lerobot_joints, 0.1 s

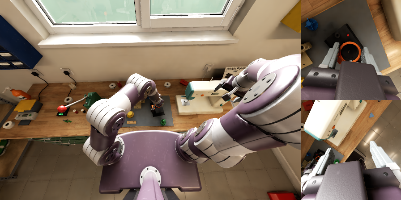R joints 43 -6 2 125 0 40 0, 303 -411 441, 24 -21 -95, -68 -73 -1, 94. L joints -36 35 48 75 -5 1 5, 438 -87 115, 29 -21 -93, -59 -81 0, 59. Torso joints 883. Base. Camera 9 -3 883, 52 -1 -86, -2 -100 0
{"right_j1.pos": 42.6, "right_j2.pos": -5.7, "right_j3.pos": 1.7, "right_j4.pos": 125.3, "right_j5.pos": 0.4, "right_j6.pos": 40.1, "right_j7.pos": 0.0, "right_grip.pos": 100, "left_j1.pos": -36.1, "left_j2.pos": 34.8, "left_j3.pos": 48.1, "left_j4.pos": 75.2, "left_j5.pos": -5.4, "left_j6.pos": 0.5, "left_j7.pos": 5.4, "left_grip.pos": 62, "t1.pos": 882.9, "forward.pos": 0.0, "left.pos": 0.0, "turn_left.pos": 0.0}

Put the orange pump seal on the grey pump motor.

{"right_j1.pos": 42.6, "right_j2.pos": -5.7, "right_j3.pos": 1.7, "right_j4.pos": 125.4, "right_j5.pos": 0.4, "right_j6.pos": 40.1, "right_j7.pos": 0.0, "right_grip.pos": 100, "left_j1.pos": -35.9, "left_j2.pos": 37.8, "left_j3.pos": 47.1, "left_j4.pos": 74.8, "left_j5.pos": -6.0, "left_j6.pos": -1.3, "left_j7.pos": 5.8, "left_grip.pos": 59, "t1.pos": 883.0, "forward.pos": 0.0, "left.pos": 0.0, "turn_left.pos": 0.0}
